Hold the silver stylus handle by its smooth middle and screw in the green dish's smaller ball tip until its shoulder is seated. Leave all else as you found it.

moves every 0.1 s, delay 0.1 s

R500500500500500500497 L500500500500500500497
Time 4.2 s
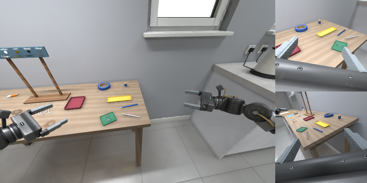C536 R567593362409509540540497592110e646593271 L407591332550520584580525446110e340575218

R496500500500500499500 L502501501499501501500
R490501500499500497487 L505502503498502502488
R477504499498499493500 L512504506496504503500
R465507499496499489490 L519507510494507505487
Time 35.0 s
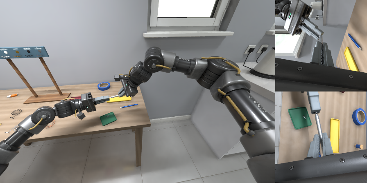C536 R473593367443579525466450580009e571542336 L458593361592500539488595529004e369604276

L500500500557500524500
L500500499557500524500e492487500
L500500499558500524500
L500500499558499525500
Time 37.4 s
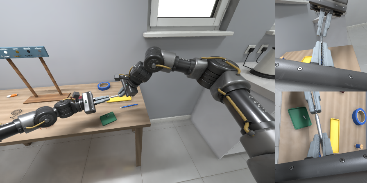C536 R473592367443578525466450580009e571542336 L458593361592500539532558425004e360579280

L500499499536500515509
L500499500515500507500
hold
L501500500500500500500
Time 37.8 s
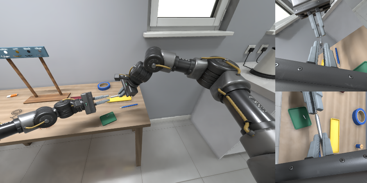C536 R473592367443578525466450580009e571542336 L458592361592500539519588456013e360577281

hold
hold
L500500500478500491500
L500500500457500482500e500503499
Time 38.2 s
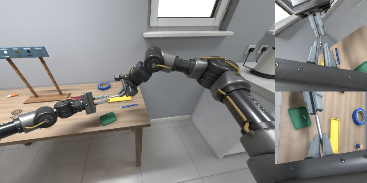C536 R473592367443578525466450580009e571542336 L459593361592499539519587455013e360577281

L500500500444501476500
L500500500443501476500
L500500500442500476500
L500499499442500476500
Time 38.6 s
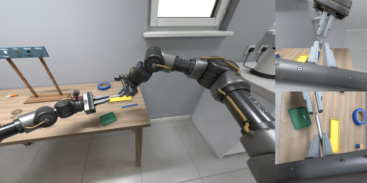C536 R473592367443578525466450580009e571542336 L459593361592500538537527411013e360579280

L500500499443500476500
L500500500443500476500
L500500500443500476500
L500500500442500475500e502509498
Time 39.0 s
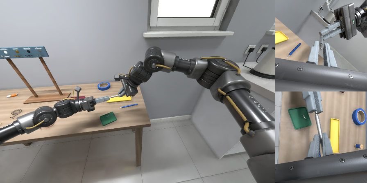C536 R473592367443578525466450580009e571542336 L458593361592500539533446422013e361584279

L500500499442500475500
L500499500443500476500
L501500500443501476500
L501500500443501476500
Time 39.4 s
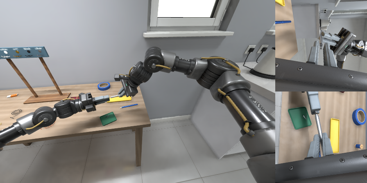C536 R473593367443578525466450580009e571543336 L458593361592500539506401485013e361588278

L500500500443500476500
L499500500443500476500e502509498
L500499500443500476500
L501500500443501476500
